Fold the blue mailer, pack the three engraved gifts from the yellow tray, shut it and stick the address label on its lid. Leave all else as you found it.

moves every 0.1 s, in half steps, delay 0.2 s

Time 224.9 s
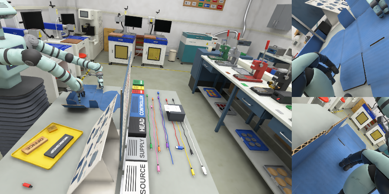C530 R387670507501600501493499600074t512495604i517582606m504582604e353574450 L413671555511598482449521584028t513489591i513434592m505464562e330621601

Ri500500499m499502502 L501502480499500498500
L502500482493500497500
L502498489489500495500
Rt501501500i500501500 L500492493489500495500t501500500
L499488496492500496500
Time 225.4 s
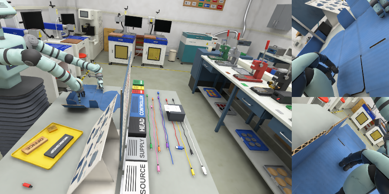C530 R387669507501600501493499600073t512496605i518582605m503582605e353574450 L414672552512597480450524583029t512490591i513432591m505464562e330623599

Rm500503502 L499488506498500497500
Rm499504502 L498496516504500502500t502498499
L500508512509500506500
Rt501501500 L501516502509500506500t500499500
L500510493508500504500t500501500
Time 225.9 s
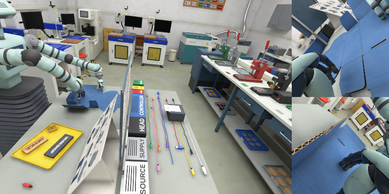C530 R387669506501600502493498600074t513496605i518583605m504582605e353574449 L414671554513597479450524583028t514488590i513432591m505464562e329623600

L500506488504500502500t499501500
L503504486
L503504486497500499500e504500495
L501498490486500493500t501501500e492510503
Rm499504501 L498492494477500487500
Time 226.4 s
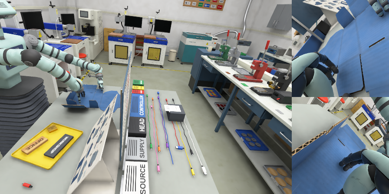C530 R387669506501600502493498600074t512496604i518583605m503582605e353574449 L414672552511598482449521584029t512489590i513432591m505464562e331622599

L499490496472500483500t502499500
L499486496472500483500t503499500
L498484494472500483500
Rm499505501 L498482494472500483500t503497499
L500472488474500486500
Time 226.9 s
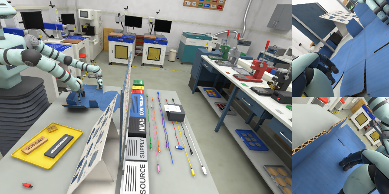C530 R387669507501600502493498600074t513495604i518583605m504582605e353574449 L414669551523590462454544577030t512491591i513432591m505464562e326628600

L501464483481500489500
Rt501503501m499506502 L501462473
L505464463500500500500
Rm499507501 L508470450510500508500
Rm499508501 L510476438520498513500t504499500
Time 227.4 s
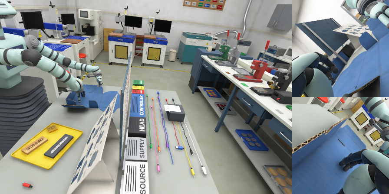C530 R387669507501600502493498600074t513495604i518583605m503581605e353574449 L414660549531581449459559569028t511489590i513432591m505464562e323632599

L510482438527500516500
L508494440528500517500
Rt500502500 L509506441529500519500t500500499
L509516441528500517500t499500500
Rm499507501 L508526447527500516500
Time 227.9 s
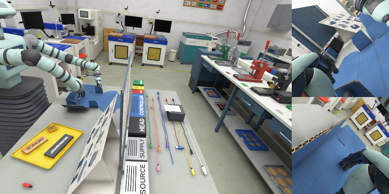C530 R387669506501600502493498600073t514497605i518583605m504582605e353574449 L416657533519593469452537580027t515488590i513432591m505464562e332622597

Rt499501500 L507534452524500515500t499501500
L505542461519498511500t499501500
L505544471514498507500t499501500
L502528484508500504500t499501500
Lt499501500
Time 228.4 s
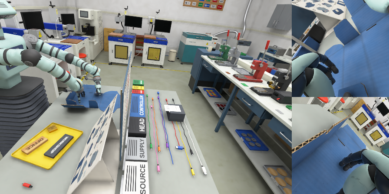C530 R387669506501600502493498600073t513497605i518583605m504583605e353574449 L417667520506599490449511585028t514488590i513432591m505464562e342615582

hold
Rt499500500 L501498502
Rt498500500 Lt499500500
Rm499507500 L501496504500502500500t500498500i500503500
L498478518500510500500t500495500i500505500
L494462535500518500500t501495500e501480528
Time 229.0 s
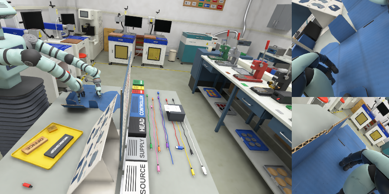C530 R387669506501600502493498600073t513497604i518583605m504583605e353574449 L417670519504600493449509585029t513489591i513432591m505464562e343616577

L492460546500522500500t501496500i501505500
L491468552501524502500i501505500
Rt498500500 L492482553504522502500t501498500i501505500
L494496549508518504500i500505500
L497502547511514505500t500498500i500505500
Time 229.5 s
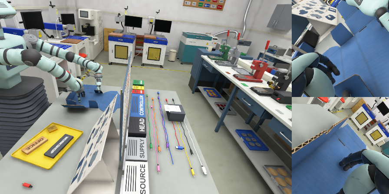C530 R387669506501600501493499600074t513496604i518583605m503582605e353574450 L416661530503600493465508593020t514484591i514440591m505464562e343611585

L497502543509514503500t500496500i500505500
L499500527t500496500i500505500
L499498510503502501500t500496500i500505500
Rt498499500 Lt501496500i501505500
Rm499508501 Lt501496500i501505500
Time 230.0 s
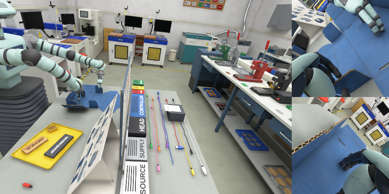C530 R387669506501600501493499600074t513496605i518583605m503582605e353574450 L415662540501600499476501597012t514479591i515447591m505464562e343609585

Lt501496500i501505500
Lt500496500i500505500
Lt500496500i500505500
Lt500496500
Lt500496500
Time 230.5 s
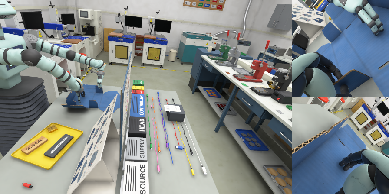C530 R387669506501600501493499600074t513496605i518583605m503582605e353574449 L415662540501600500476500597003t515474591i516454592m505464562e343609585

Rt497499499 Lt500497498i501503498
Lt501491494i502508494m500500498
Lt502486491i503512491m500500497
Lt502484490i503512490
Rm499509501 L500498500t502483490i503514490m500500497
L501500502
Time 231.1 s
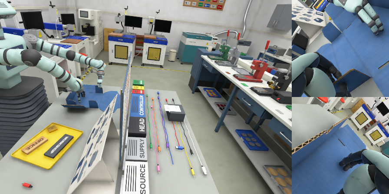C530 R387669506501600502493498600074t513496604i518583605m503582605e353574449 L415662540501600500476500597000t515471590i516458590m505463561e343609585

L502500503m500500497
hold
hold
Rt499499500 L484490501504500488500m500500497
L464482500507500474500
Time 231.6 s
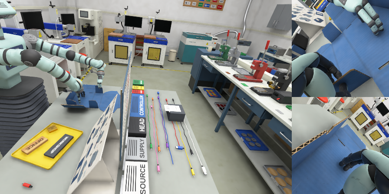C530 R387669506501600502493498600074t512496604i518583605m503583605e353574449 L415662540501600500476500597000t515471590i517459590m505462558e343609585

L451486499509500470500
L447492496509500470500i503514489m500500498
L445498493506500470500e460504560
Rm497506500 L447508492506500470500
Rm497505500 L448518491507500471500
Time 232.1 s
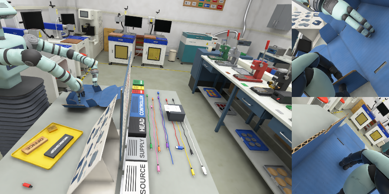C530 R387669507500600502493498600075t512496604i518583605m505585605e353574449 L406658540526596507476500597000t513471591i517460590m505461555e332611605

Rm497504500 L450528492507500471500
Rm497503500 L455538494507502471500t507482489i503512490m500501499
L466540496507500471500
Rm497502501 L482530498505500482500
Rt501498500m497501501 Li503511492
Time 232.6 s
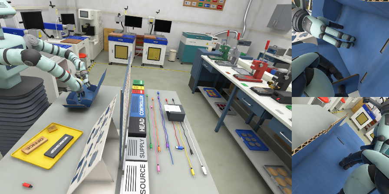C530 R386669506501600501493499600075t511497605i518583605m504586605e353574450 L395662538551585512476500597000t511471590i517460589m505461554e323618612

hold
Rm497500501
R502500499500500500500
Rt501498500m497500502
Rt501499500m499498501
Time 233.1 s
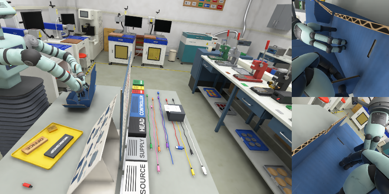C530 R386669506501600501492499600075t511496605i518583605m503585605e353574450 L392664538558580514476500597000t512472590i517460589m506460553e320622613

Rm501498500
Rt501500500m501497500
R500498500500500500500t501500499
Rm501496500 Lt507481489i502511493
R499498498t501501499
Rt500501500m501499499
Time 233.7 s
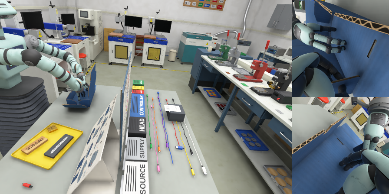C530 R387669507501600502492498600075t513495604i518583605m502583606e353574449 L392665538558581514476500597000t512472590i517461589m506460553e320622613

Rt499498501i500502501m501502500
Rm501503500 L500512500
Rm500503500 L499516498
L499518498
R499494498498500501500 L499518498
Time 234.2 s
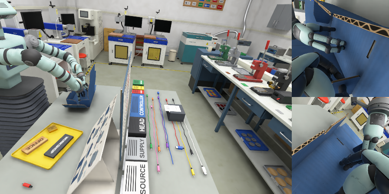C530 R387669507501600502493498600078t512493604i518585605m504584605e353574449 L392665538558581514476500597000t512472590i517461589m506460553e320622613

R499472498497500502500
R501444497
R501424494 L498512501
R500416486502502499500e487438473 Lt507480488i502510494
R506424458504502495500e484446446
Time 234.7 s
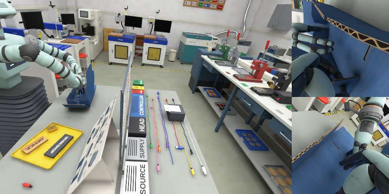C530 R387658506500600500493500600079t512493604i518585606m503585605e351564449 L392666538558580514476500597000t513472590i517461589m506460553e319623612

R510436429506500491500e482458426
R513450407507500488500 Lt504481489i503512491
R514460397507502486500
R515468395508502487500
R516470394508502487500e465504403
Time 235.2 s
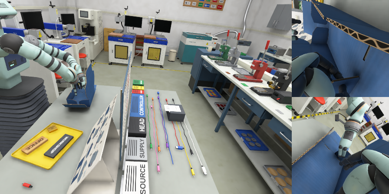C530 R389643489509599505494496600079t512493604i518585606m503585605e347553433 L392666538557581514476500597000t512472590i517461589m505460553e319623612

R519480394508502487500e464514409
R518492392507502488500e463532412
R521500393507502488500e464536423
R521506393507502488500
R521504393507502488500
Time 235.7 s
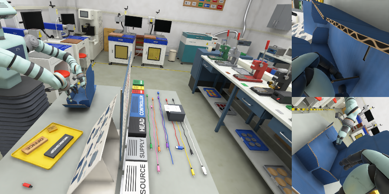C530 R394638460522597513495488599079t512493604i518585606m503585605e336555407 L392666538557581514476500597000t512472590i517461589m505460553e319623612

R519504401507500488500
R511502440
R502500482
hold
R501498504500502500500
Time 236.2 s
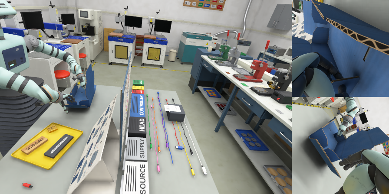C530 R398639437530594518494483598079t512493604i518585606m503585605e329564394 L392666537557581514476500597000t512472590i517461589m505460553e319623612

hold
hold
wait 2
R501496504
hold
R501498504
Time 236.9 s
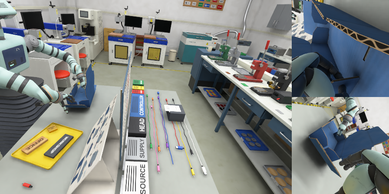C530 R398639437530594518495483598079t512493604i518585606m503585605e329564394 L392666537557581514476500597000t512472590i517461589m505460553e319623612

hold
hold
hold
R503526493503498498500t500506500i500496500m500494500
R508556487505494497500t500511500i500491500m500489500
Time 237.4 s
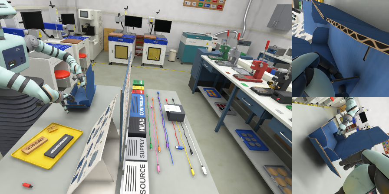C530 R399639438530594518495483598079t512493604i518585606m503585605e329564394 L392666537557581514476500597000t512472590i517461589m505460553e319623612

R511568488507494496500t500512500i500490500m500488500
R508566495508496495500t500510499i500491499m500488500
R503558515511494495500t500504500i500491500m500495500
R496544538513494498500t500505500i500497500m500495500
R493510555514494500500t500502500m500499500
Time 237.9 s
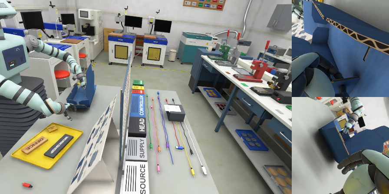C530 R401656437532591527488476596051t513507604i518571605m503570605e334579396 L392666537557581514476500597000t512472590i517461589m505460553e319623612

R491474563517494501500t500508500i500497500m500498500
R489454567t500501500i500498500e504476507
R490448569504500499500t500505500i500497500m500498500e507462510
R490452571500500500500t500499500m500499500e505464511
R488462573496502501500t500499500e507466514
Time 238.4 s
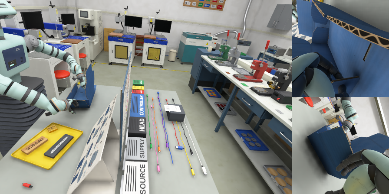C530 R399652452531587537485466593043t513512605i518568606m503568605e335580397 L392666537557581514476500597000t512472590i517461589m505460553e319623612

R488472570493502500500
R490482564493502500500m500501500
R492490560493502500500
R492500558493502500500
R494510552493502500500
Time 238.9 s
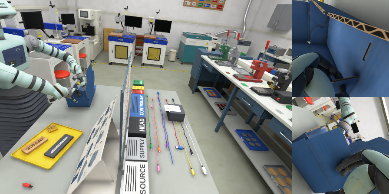C530 R397645471532589532487471595043t512512605i518567606m503567605e338571402 L392666538557581514476500597000t512472590i517461589m505461553e319624612

R495520547494502499500i500502500
R498528540497502499500 Lt506481489i502511492
R498534533497502499500i500508500
R500540522i500509500
R502542513496500501500i500509500
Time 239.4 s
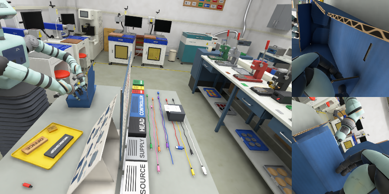C530 R396650483532591527489475596041t512511605i518562605m503568605e343571409 L392666537557581514476500597000t512472590i517461589m505460553e319624612

R500538507490502499500i501506500
R499534503483506499500
R498528504476510499500
R499520506467512498500i500498501m500499500
R500514507463512498500
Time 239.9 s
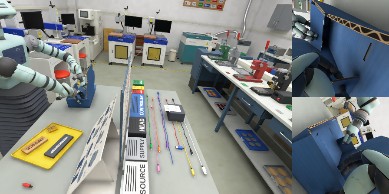C530 R396660485533593517492485598046t512511605i518572605m503569605e346576415 L392666538557581514476500597000t512472590i517461589m505460553e319623612

R502508506466512499500i500497501m500498500
R501502502478508500500i500496500
Ri500496500m501498500
hold
R501500497i500496500
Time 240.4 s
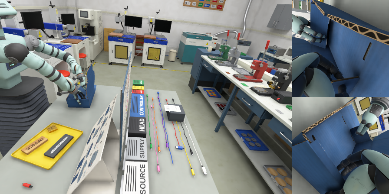C530 R396663486534594491501510600045t512511605i518570606m503568605e350564432 L392666538557581514476500597000t512472590i517461589m505460553e319623612

hold
Ri500496499
Ri500499499m500499500
R502504499501500497500t500505500i500501500
R503510501499500496500m499500500
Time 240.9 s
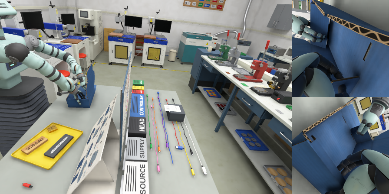C530 R396663486534594490501510600044t512511605i518569605m504567605e350563433 L392666538557581514476500597000t512472590i517461589m505460553e319623612

R502514499499500496500
R501516497500500493500t501505500i500495500m500498500
R501514494502500492500t501506499i500493499m500497499
R500514493503498493500
R498512494508496497500t501505499m500496499
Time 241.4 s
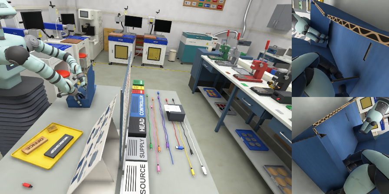C530 R396666486539592491501510600040t512515605i518569606m503567605e350566432 L392666538557581514476500597000t512472590i517461589m505460553e319623612

R498510494516494499500m500497500
R498508494519492500500
R498506494516494499500
R498502494512496500500t501503500i499496500m500497500
R499498496512496500500t501504500i500495500m500496500 Lt507481489
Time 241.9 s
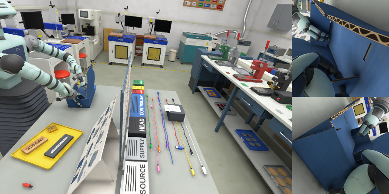C530 R396667485540592502496499600033t512519604i518566605m503564605e349574422 L392666537557581514476500597000t512472590i517461589m505460553e319623612

R498498497512496500500t501505500i500494500
R498498494512496500500t500507499i500494500
R498498494510494501500t500509498i500493499m500496499
R499498496510494501500t501509498i500492499m500495499
R498498497512496500500t501509498i500492498m500494499
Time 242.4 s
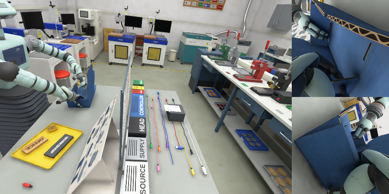C530 R396667484540591513492489599027t513522604i518563605m503562605e346581414 L392666538557581514476500597000t512472590i517461589m505460553e319623612

R498498497512496500500t501509498i500491498m500494499
R499498496513494501500t502511497m501494499
R499498496514494500500t502512497i499491499m501494499
R499498496514494500500t502513496i499491498m500494498
R498498494516492502500t502514496i499490498m500493498
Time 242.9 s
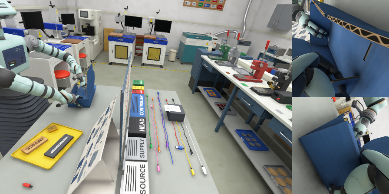C530 R396667483539588526487477596019t512526603i518558605m504558605e343589409 L392666537557581514476500597000t512472590i517461589m505460553e319623612

R498500494517492501500t502515495i500490497m500493497
R498500494517494501500t503515495i500489497m500492498
R499498496513496498500t503516495i500488497
Rt503517494
R499498496504498499500t503520492i499488496m500493497
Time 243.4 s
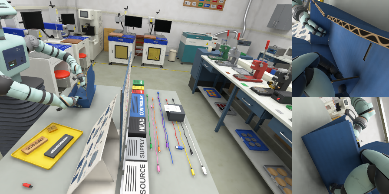C530 R396667482536584540482465592015t513527603i518555605m503556605e341596406 L392666538557581514476500597000t512472590i517461589m505460553e319623612

hold
R499498498500500500500t503522491i499488496m501493497
hold
Rt504523491i500487496m501493497
Rt504523490i500487495m500492497
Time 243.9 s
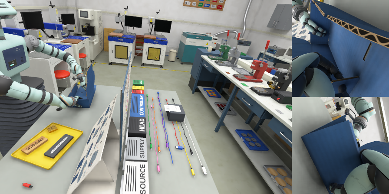C530 R396667482537585538483466593013t512528603i517554604m504555605e341595406 L392666538557581514476500597000t512472590i517461589m505460553e319623612

Rt504524489i500486495
R500498500500500500500
hold
hold
hold
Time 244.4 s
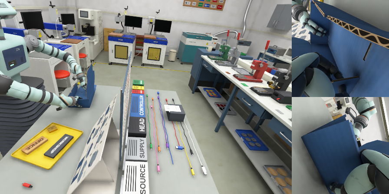C530 R396667482537586536484468593011t513529603i518553604m504554605e341594406 L392666538557581514476500597000t512472590i517461589m505460553e319623612

Rt503516494i499492497m500495498
Rt501504499i500498500m500499500
Rt500499500i500501500m500501500
Rt500499500i500501500m500501500
Rt500499499i500501499m500501499
Rt500499499i500501499m500502499
